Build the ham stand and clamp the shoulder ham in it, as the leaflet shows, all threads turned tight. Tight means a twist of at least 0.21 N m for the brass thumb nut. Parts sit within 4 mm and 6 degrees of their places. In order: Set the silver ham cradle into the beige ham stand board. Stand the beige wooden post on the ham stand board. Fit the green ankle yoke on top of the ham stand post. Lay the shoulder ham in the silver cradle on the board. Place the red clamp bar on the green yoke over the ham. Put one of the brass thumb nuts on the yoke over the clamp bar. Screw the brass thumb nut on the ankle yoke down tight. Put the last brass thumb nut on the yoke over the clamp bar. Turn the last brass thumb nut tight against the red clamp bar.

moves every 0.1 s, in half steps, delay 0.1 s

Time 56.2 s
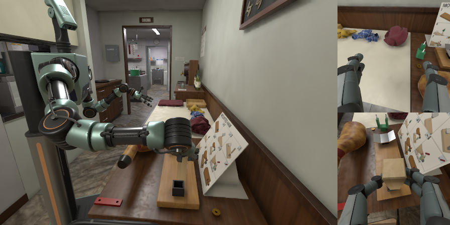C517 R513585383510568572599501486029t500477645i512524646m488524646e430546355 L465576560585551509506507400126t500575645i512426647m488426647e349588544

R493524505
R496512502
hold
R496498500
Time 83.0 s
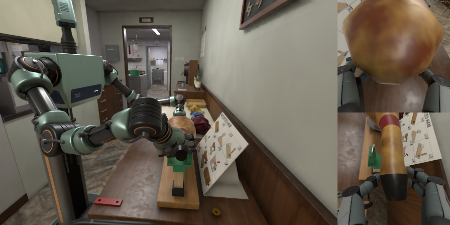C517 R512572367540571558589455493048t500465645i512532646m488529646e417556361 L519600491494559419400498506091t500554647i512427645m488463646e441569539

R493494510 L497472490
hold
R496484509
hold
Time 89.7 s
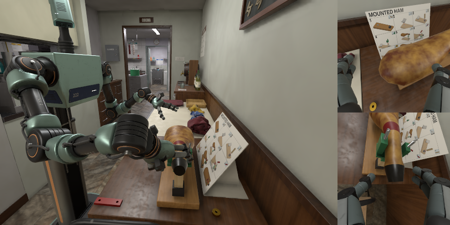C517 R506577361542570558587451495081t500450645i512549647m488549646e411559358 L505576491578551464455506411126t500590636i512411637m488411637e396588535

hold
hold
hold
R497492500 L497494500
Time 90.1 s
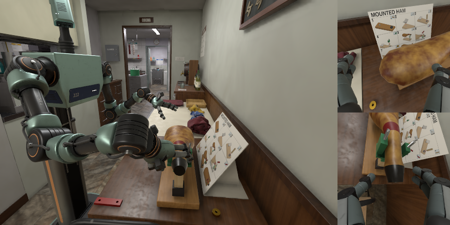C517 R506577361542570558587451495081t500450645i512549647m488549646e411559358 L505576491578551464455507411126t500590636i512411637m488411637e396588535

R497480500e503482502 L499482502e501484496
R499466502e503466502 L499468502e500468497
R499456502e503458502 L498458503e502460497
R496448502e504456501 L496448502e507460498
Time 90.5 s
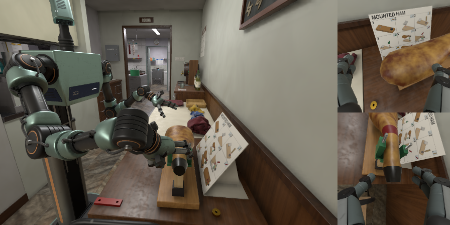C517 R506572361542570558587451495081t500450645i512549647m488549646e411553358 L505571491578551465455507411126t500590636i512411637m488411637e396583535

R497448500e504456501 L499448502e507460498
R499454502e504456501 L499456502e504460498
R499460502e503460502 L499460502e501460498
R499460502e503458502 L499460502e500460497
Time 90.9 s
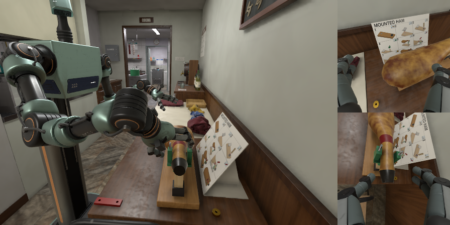C517 R506562361542570558587451495081t500450645i512549647m488549646e411544358 L505561491578551465455507411126t500590636i512411637m488411637e397574535

R497458500e502458501 L499458502e500458497
R496454502e502456501 L497456500e501458496
R496454502e503456502 L496456502e502458497
R499456502e503456502 L498456503e501458498
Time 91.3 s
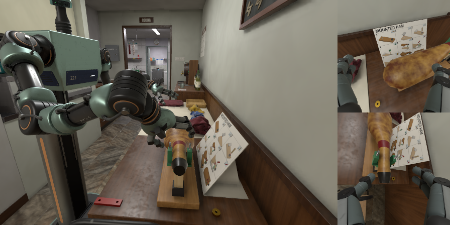C517 R506552361542570558587451495081t500450645i512549647m488549646e411534358 L505552491578551464455507411126t500590636i512411637m488411637e397564535

R499458502e503456502 L499456502e501458498
R499460502e503458502 L499460502e501460496
R497464500e502460501 L499466502e495460496
R497476500e500470503 L496478502e492468497
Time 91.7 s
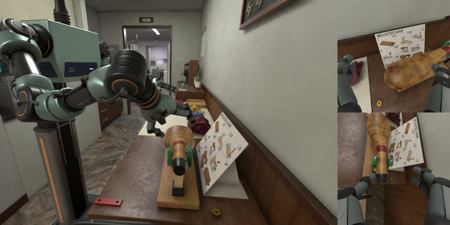C517 R506544361542570558587451495081t500450645i512549647m488549646e411525358 L506543491578551465455507411126t500590636i512411637m488411637e397555535

R496490502 L496490502
hold
hold
hold
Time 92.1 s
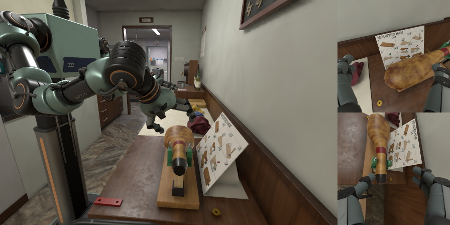C517 R506542361542570558587451495081t500450645i512549647m488549646e411524358 L505541491578551464455507411126t500590636i512411637m488411637e396553535

hold
R469528509491492499500t500507500i500494500m500494500
R437560518480484497500t500513500i500488500m500488500
R424572519472478497500i500488500m500488500
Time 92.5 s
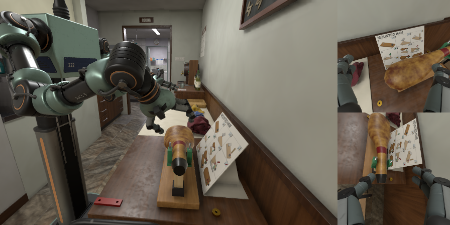C517 R502547363540572556587451501076t500453645i512546647m488546646e405529358 L506541491578551464455507411126t500590636i512411637m488411637e396553535

R424570519470474498500t500508500i500490500m500490500
R427570521468470496500t500504500i500495500m500495500 L499498502
R426572523467464498500t500503500
R427570521468462499500t500513498i500490499m500490499
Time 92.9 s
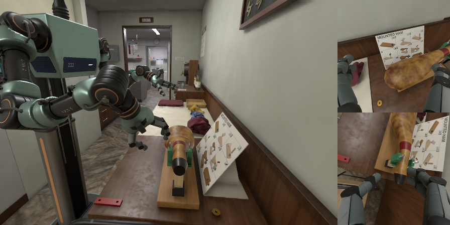C517 R486563366532583545582452531055t500463645i512535647m488535647e392538361 L505541491578551464455507411126t500590636i512411637m488411637e396553535

R427570521468462499500t500504500i500496500m500496500
R427572521468460499500t500499500i500501500m500500501
R427572521469458502500i500504500m500504500
R429572520470456503500i500503500m500503500
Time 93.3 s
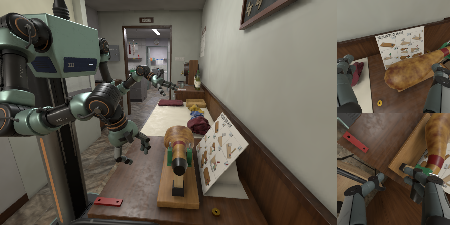C517 R470580370521593531567463564047t500468645i512532647m488532647e380546368 L505541491578551464455507411126t500590636i512411637m488411637e396553535

R431574519473456503500
R433576520475456504500
R433578520475456507500
R434580519477456508500
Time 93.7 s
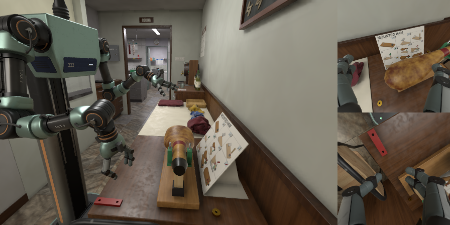C517 R455597374510598517542480588051t500465645i512534646m488534647e370552379 L505541491578551464455507411126t500590636i512411637m488411637e396553535

R438580517480458507500
R449574515484464505500
R461566513486472505500
R475550507492484504500
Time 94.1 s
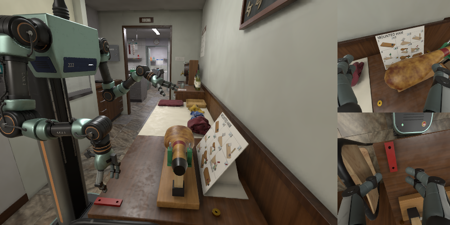C517 R442614378502600505515494599051t500465645i512534646m488534647e363554391 L505541491578551464455507411126t500590636i512411637m488411637e396553535

R488534503496492502500
R496516502
R497504500
hold
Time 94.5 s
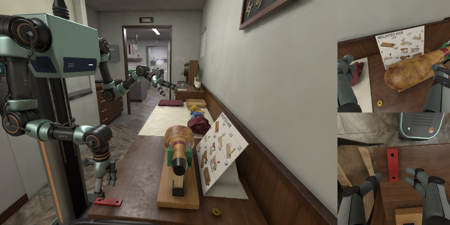C517 R440621378500600502509498600051t500465645i512534646m488534647e362554393 L506541491578551464455507411126t500590636i512411637m488411637e396553535

hold
R500520500
R500542500t500504500i500496500m500496500
R499542502i500495500m500495500
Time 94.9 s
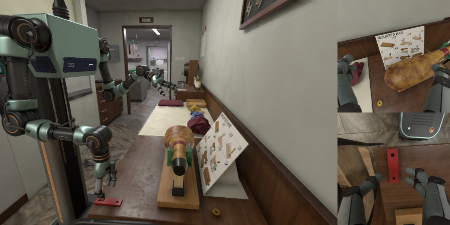C517 R440624378500600503509497600051t500465645i512534646m488534647e363555393 L505541491578551464455507411126t500590636i512411637m488411637e396553535

R499534502t500504500
R499530502t500501500i500499500m500499500
R497528500t500506499i500496499m500496499
R497518500t500507500i500493500m500493500
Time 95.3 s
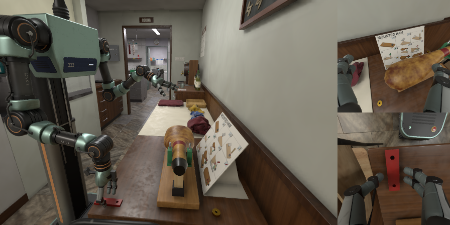C517 R440632378500600503510497600043t500469645i512530646m488530647e365555394 L505541491578551464455507411126t500590636i512411637m488411637e396553535

R500508500t500511500i500488500m500488500
R500502500t500510501i500489501m500489501
Rt500503500i500499500m500499500
Rt500506498i500497498m500497498
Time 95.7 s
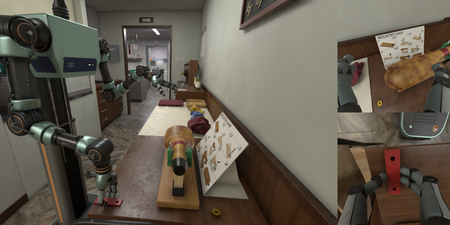C517 R440634378500600502510498600027t500477646i512521647m488521647e365555394 L505541491578551464455507411126t500590636i512411637m488411637e396553535

Rt500512495i500492496m500492496
R497498500t500516494i500489496m500488496
R498478499t500514495
R501454491497500500500t500515495i500488497m500488497
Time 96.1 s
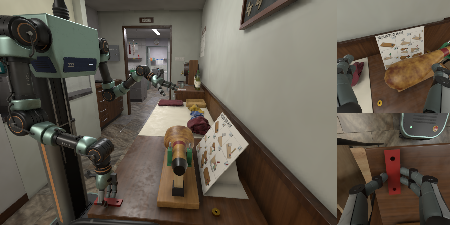C517 R440634378500600502510498600025t500479645i512521646m488521646e365555394 L506541491578551464455507411126t500590636i512411637m488411637e396554535

R508440466489500502500
R517434440480500503500
R525428432476502502500m500488496
R526424437477502501500
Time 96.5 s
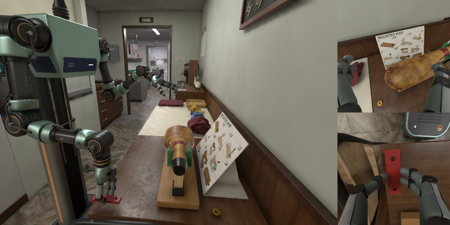C517 R443621369499600492510508599025t500479645i512521646m488521646e367554389 L505541491578551464455507411126t500590636i512411637m488411637e396553535

R525418449480502500500
R524412461481502499500
R523406475485502494500
R525404489489500492500
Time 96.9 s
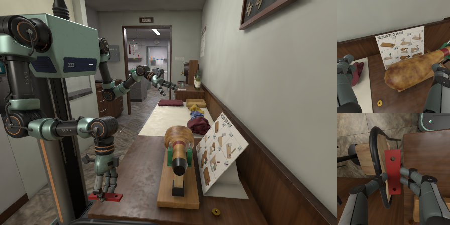C517 R449603358500597477511522597025t500479645i512521646m488521646e371553386 L506541491578551464455507411126t500590636i512411637m488411637e396553535

R527406507495498489500
R527408524501496488500
R529414541506492485500
R531424552510488483500
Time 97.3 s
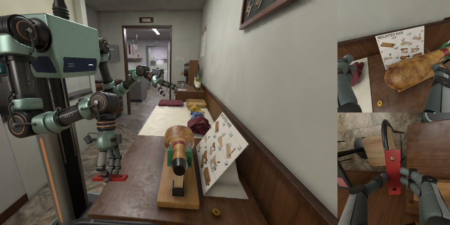C517 R455582361509597476511523597025t500479645i512521646m488521646e377553387 L505541491578551464455507411126t500590636i512411637m488411637e396553535

R534430562515486483500
R538438567519486484500
R548448567521486485500
R557456564521484485500
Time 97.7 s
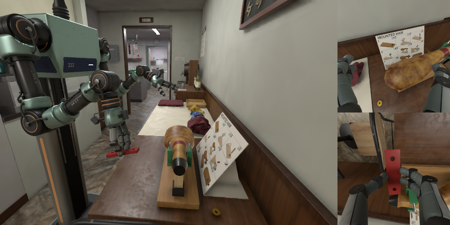C517 R464568375523597489503511599025t500479645i512521646m488521646e385552393 L505541491578551464455507411126t500590636i512411637m488411637e396553535

R567464561521486488500
R573472553520490493500
R583480546518492499500
R590486536515494503500
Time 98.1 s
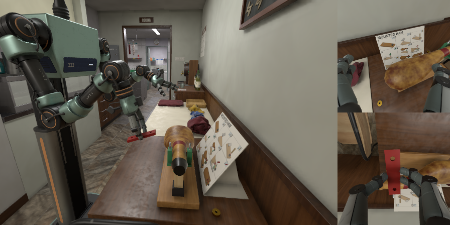C517 R480561388530595506494495600025t500479645i512521646m488521646e400548398 L505541491578551464455507411126t500590636i512411637m488411637e396553535

R595492522510500510500
R596498511505504516500
R580500496499506519500
R562498483493510520500
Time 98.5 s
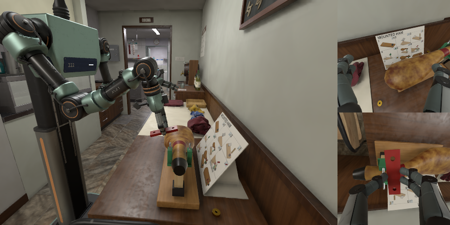C517 R501561392520597512495489599025t500479645i512521646m488520646e420534398 L506541491578551464455507411126t500590636i512411637m488411637e396553535

R553498479492512521500
R542502474489510522500
R524508473489508519500
R511510478492506511500
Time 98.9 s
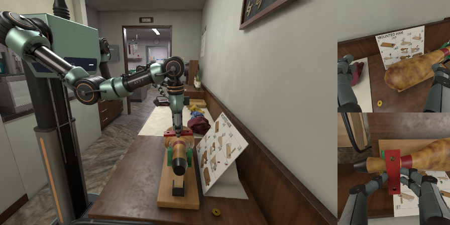C517 R512562387504600504504495600025t500479645i512521646m488520646e433518396 L506541491578551464455507411126t500590636i512411637m488411637e396553535

R500512490
R496508499
hold
hold
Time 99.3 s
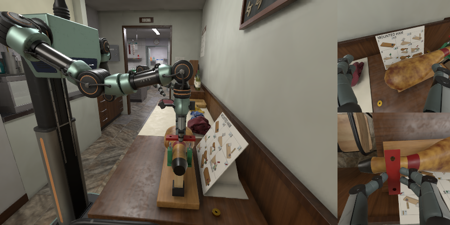C517 R513564385501600502506498600025t500479645i512521646m488520646e434517396 L505541491578551464455507411126t500590636i512411637m488411637e396553535

hold
R497508498
R495518496500502503500
R494518498
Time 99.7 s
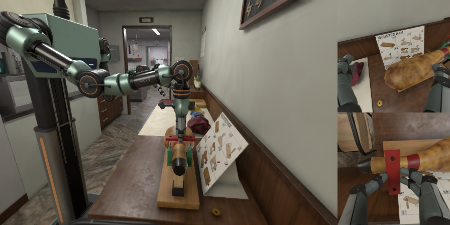C517 R513566385500600502506498600025t500479645i512521646m488520646e434517395 L506541491578551464455507411126t500590636i512411637m488411637e396553535

R497510500
R497510500
R497508500
R497504500
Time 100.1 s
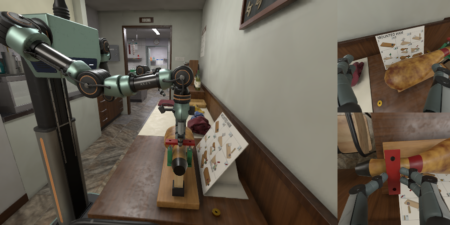C517 R513569385500600502507498600025t500479645i512521646m488520646e434517395 L506541491578551464455507411126t500590636i512411637m488411637e396553535

hold
hold
R496514499
R496528499
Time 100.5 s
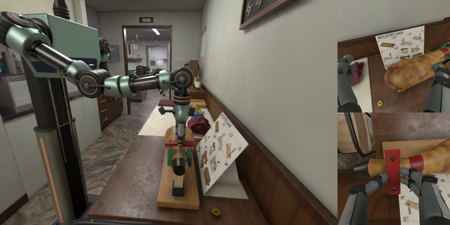C517 R513570385500600502507498600025t500479645i512521646m488520646e434517395 L506541491578551464455507411126t500590636i512411637m488411637e396553535

R496524499
R497510500t500511496i500491497m500491497
R497502500t500504499i500497499m500497499
R497500500t500499500i500501500m500501500
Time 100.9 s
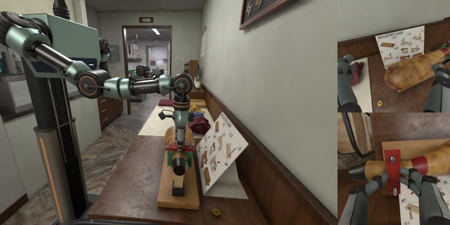C517 R513574385500600502507498600025t500479645i512521646m488521646e434517395 L506541491578551464455507411126t500590636i512411637m488411637e396553535

Rt500498500i500502500m500502500
Rt500497500i500503500m500503500
Rt500496500i500504500m500504500
Rt500491500i500508500m500508500
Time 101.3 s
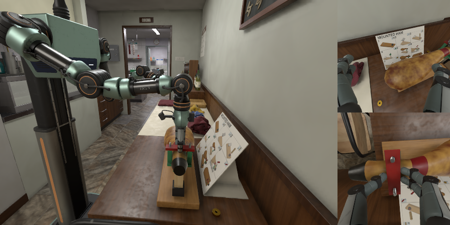C517 R513575385500600502507498600031t500476645i512524647m488524647e434517395 L505541491578551464455507411126t500590636i512411637m488411637e396553535

Rt500489500
Rt500493501i500501500m500501500 Lt500499501i500498500m500501501
R496480499t500489500i500505500m500505500 L499512522500498503500t500490506i500507505m500509506
R496448499t500491500 L503534554500496507500t500487508i500511508m500512508
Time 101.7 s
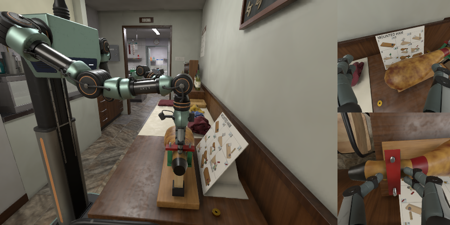C517 R512573385499600502507498600046t500466645i512529647m488529647e434518395 L506542493578552465456507411126t500588638i512411637m488413638e396553539

R497434500508512499500t500497500i500505500m500505500 L502550576497492515500t500488508i500513508m500512508
R496438499518532499500t500502500 L499558579495488521500t500490505i500512507m500512506
R491450496530554500500t500504500 L500564572496484526500t500491502i500512504m500513503
R486462492540570500500 L498568560496480532500t500492501i500511502m500513501
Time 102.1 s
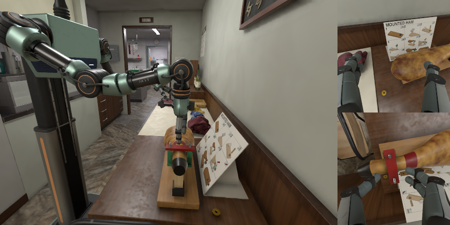C517 R512561385502599515530485594053t500463645i512533647m488533647e433517391 L506556510572562470463497407126t500573646i512426646m488428647e397542563

R478470489544576497500 L495570554496476536500i500512501m500512500
R473472490547580497500 L494574552496474539500i500511500m500511500
R468474494547578497500 L492576549496472539500t500495500i500511500m500511500
R465476497546576499500 L491578546498470540500t500491500i500511500m500511500
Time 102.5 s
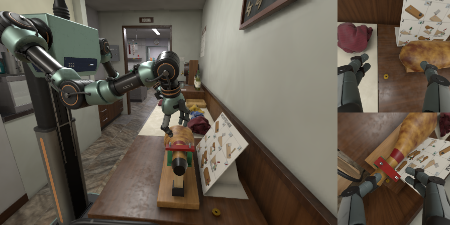C517 R508554384521589540574459553052t500464645i512534647m488534647e422528380 L505573521557580479484486402109t500568646i512441647m488443647e400541564

R461478499547580497500 L491584543498466543500t500490500i500511500m500511500
R461480499544578497500 L491584533501466543500t500491500i500511500m500511500
R457482498546580499500 L489590525503464544500t500492500i500511500m500512500
R456482500547578497500 L488590516502462541500t500492500i500511500m500512500
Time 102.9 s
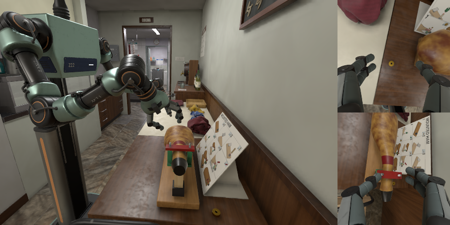C517 R500550384550574546586450488052t500464645i512534647m488534647e400540372 L503592530531594490515485402085t500556646i512453647m488456647e407545554

R453482500550580497500 L488592506503464540500t500491500i500511500m500512500
R454480501547578497500 L486588495506468536500t500490500i500511500m500505500
R456480503547578497500 L485582479506472529500t500490500i500505500m500505500
R460480503546578499500 L484568468506480519500t500490500i500505500
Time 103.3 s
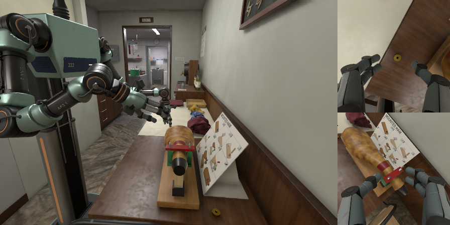C517 R491545384575558531558464427052t500464645i512534647m488534647e376547368 L500612529506600498541495409063t500545646i512465647m488465647e417548539

R463480503544574497500 L486550468503488512500t500491500
R468480504537566497500 L492528474t500500499
R476484502528552498500 L495514484502500501500t500491498i500509498m500508498
R484488501521536498500 Lt500495500i500501500m500501500
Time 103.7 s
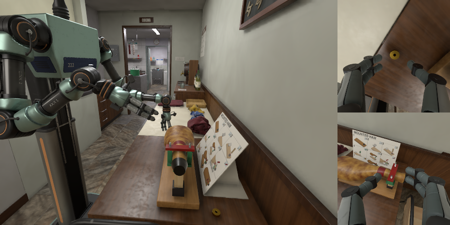C517 R485541383586551506514488402052t500464645i512534647m488534647e367553382 L498620523500600500546500411053t500539645i512468647m488468647e420548531

R492494501513520499500 Lt500490499i500506499m500506499
Lt500499501i500496501m500497501
Li500497500
hold
